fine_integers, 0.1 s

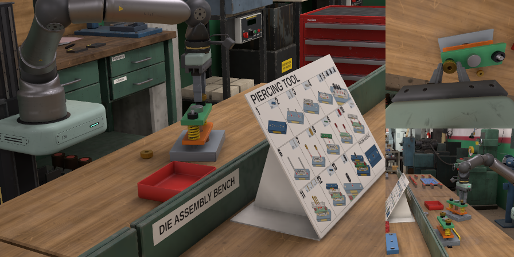R 583 63 134, -1 0 -100, 32 -95 0, 33. Base. Camera 1499 -1366 552, -53 80 -29, 84 54 -5
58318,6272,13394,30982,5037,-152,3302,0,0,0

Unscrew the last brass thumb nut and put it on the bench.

58487,6415,13389,28901,12409,-1,1975,0,1,0
